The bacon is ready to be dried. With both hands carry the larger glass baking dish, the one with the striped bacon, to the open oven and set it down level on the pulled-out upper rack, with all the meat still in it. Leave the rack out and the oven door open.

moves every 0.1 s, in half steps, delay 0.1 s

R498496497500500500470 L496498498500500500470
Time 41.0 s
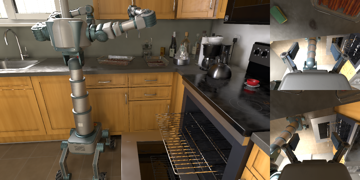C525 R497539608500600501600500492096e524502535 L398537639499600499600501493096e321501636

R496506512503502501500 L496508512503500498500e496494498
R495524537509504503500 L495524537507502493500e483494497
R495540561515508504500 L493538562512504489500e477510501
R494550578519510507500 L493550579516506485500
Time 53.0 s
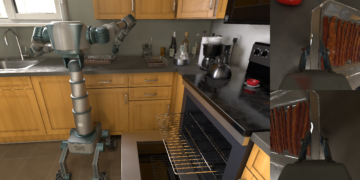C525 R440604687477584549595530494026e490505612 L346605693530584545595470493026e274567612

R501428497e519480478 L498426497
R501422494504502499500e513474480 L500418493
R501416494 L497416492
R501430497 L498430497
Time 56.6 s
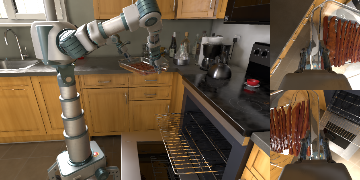C525 R544585510525584548553530421026e512498420 L493586589554584504552470420026e382560600

B494473423
B494473424
B494473426
B496475432
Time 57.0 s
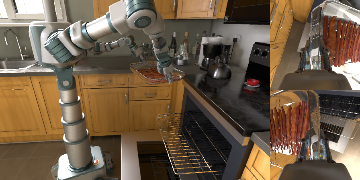C525 R554585458537584540531530410026e499497376 L524586547554584490530470410026e423560584

B496478439
B497481449
B497485459
B498489471
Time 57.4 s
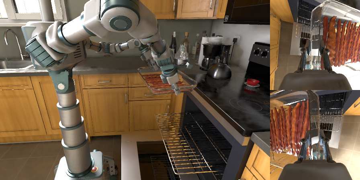C525 R554585427542584535518530406026e488497357 L537586519551584483517470406026e441560573

B499494484
hold
hold
hold
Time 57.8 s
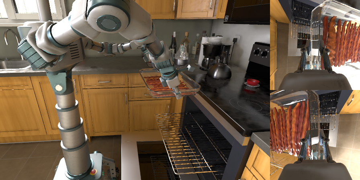C525 R553585418543584533514530406026e483497350 L540586512551584480513470405026e448560568

hold
hold
hold
hold
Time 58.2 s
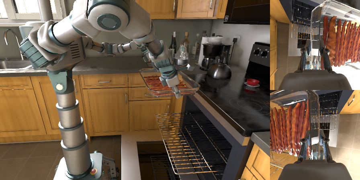C525 R553585420543584533514529405026e483497349 L540586513551584480513470406026e448560567

hold
hold
hold
R492490498 L493490500
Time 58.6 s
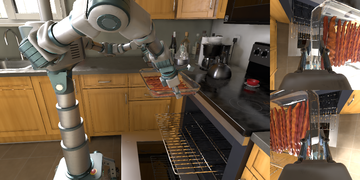C525 R553585419543584533514530406026e483497349 L540586513551584480513470406026e448560567

R492494498 L493494500
R493502500500500500500e504508509 L493502500e506520494
R494510499e503514512 L493510500e506532491
R494516499e504522509 L493516500e507538493
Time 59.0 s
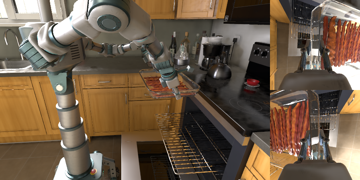C525 R553587419543584533514530406026e484498350 L540588513551584480513470405026e448561567

R494518499e503526508 L496518501e506538494
R492528498e504534507 L493528500e506546494
R492534498e506538508 L493534500e506550494
R493538500e507542507 L494540502e504552495
